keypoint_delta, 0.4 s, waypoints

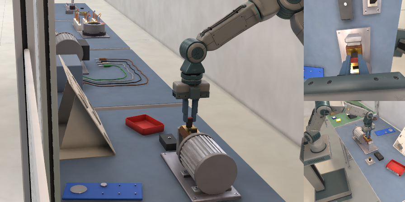R 138 560 1553, 0 100 -1, 97 0 25, 17. Base. Camera 1570, 1 31 95, 100 -3 0

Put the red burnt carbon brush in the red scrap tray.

R498446507515500505483500496 B500500500
